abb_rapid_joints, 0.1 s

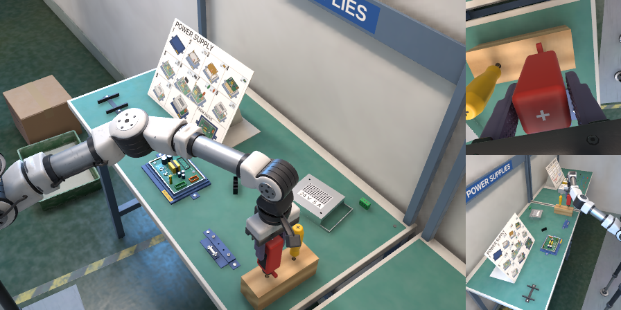R joints 4 108 93 62 73 96 17, 756 -371 189, 0 0 -100, -99 -12 0, 49. Torso joints 619. Base. Camera 374 -879 1094, 35 62 -70, 87 -49 0
MoveAbsJ [3.8,107.7,93.1,61.8,72.9,95.7,17.0], vmax, fine, tool0;
g_MoveTo 48.8;
Set_torso [619.0];
Set_base [0.0,0.0,0.0];

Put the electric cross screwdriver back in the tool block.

g_MoveTo 61.7;
